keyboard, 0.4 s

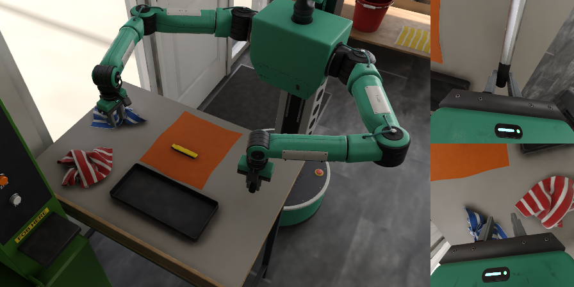R -369 1010 1019, -1 100 1, -50 0 -87, 39. L 132 1064 755, 0 100 0, 94 0 -34, 24. Base. Camera 1941, 0 75 66, 100 0 0

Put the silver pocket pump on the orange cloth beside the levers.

L> a35 r1 w26 q15 x24
